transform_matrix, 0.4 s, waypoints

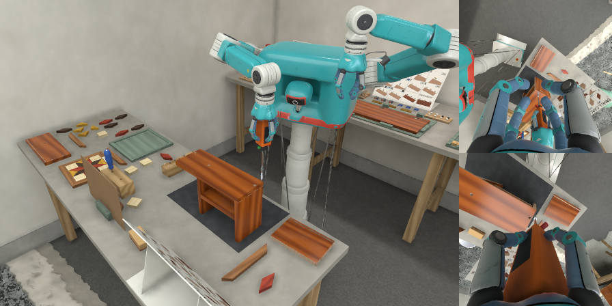R 490 16 430, -2 -1 -100, 51 86 -1, 35, tips 0 -25 122, 26 0 122, 0 23 122, -22 0 122. L 384 243 587, 1 0 -100, 44 90 0, 29, tips 0 21 123, 22 0 123, 0 -21 123, -22 0 123. Base. Camera 1391 413 967, -73 -43 -52, -50 87 -2
right matrix: -0.860 0.510 -0.018 0.490 0.510 0.860 -0.007 0.016 0.012 -0.015 -1.000 0.430; gripper: 0.035; thumb: 0.000 -0.025 0.122; index: 0.026 0.000 0.122; middle: 0.000 0.023 0.122; ring: -0.022 0.000 0.122
left matrix: -0.899 0.438 0.010 0.384 0.438 0.899 -0.004 0.243 -0.011 0.001 -1.000 0.587; gripper: 0.029; thumb: 0.000 0.021 0.123; index: 0.022 0.000 0.123; middle: 0.000 -0.021 0.123; ring: -0.022 0.000 0.123
base: 0.000 0.000 0.000

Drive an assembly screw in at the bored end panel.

right matrix: -0.859 0.511 -0.012 0.494 0.511 0.859 -0.003 0.010 0.009 -0.009 -1.000 0.430; gripper: 0.020; thumb: 0.000 0.008 0.100; index: -0.018 0.000 0.086; middle: -0.002 -0.021 0.081; ring: 0.021 -0.001 0.087
left matrix: -0.897 0.441 0.007 0.383 0.441 0.897 -0.004 0.241 -0.008 0.000 -1.000 0.587; thumb: 0.000 0.020 0.123
